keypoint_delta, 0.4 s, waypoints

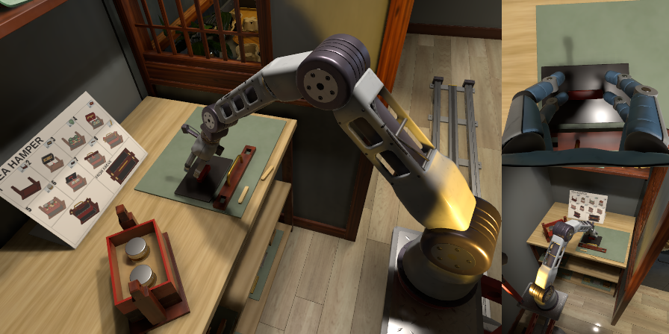R -251 779 771, -45 87 18, 37 0 93, 59, tips 19 -38 147, 18 37 147, -18 37 147, -18 -37 147. Base. Camera 856, -7 72 69, 100 10 0

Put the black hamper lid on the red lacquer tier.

R500500500492500480508500519t500491500i500511500m500510500r500490500 B500500500
